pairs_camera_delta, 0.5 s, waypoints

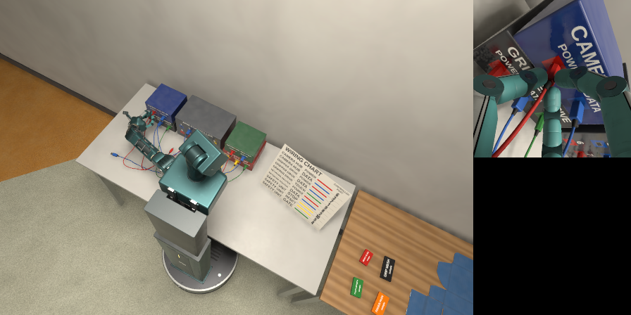R -504 -247 1810, 41 -56 72, 88 4 -48, 10, tips 0 -14 152, 11 6 151, -12 7 151. Base. Camera 2449, 8 -46 -88

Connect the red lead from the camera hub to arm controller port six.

position x=-14 y=+12 z=-49 rotation rx=-8.9 ry=-4.6 rz=+1.4 grip=+15 thumb thumb_x=+0 thumb_y=-7 thumb_z=+0 index index_x=+7 index_y=+5 index_z=+1 middle middle_x=-7 middle_y=+3 middle_z=+1 | base forward=+0 left=+0 turn_left=+0.1
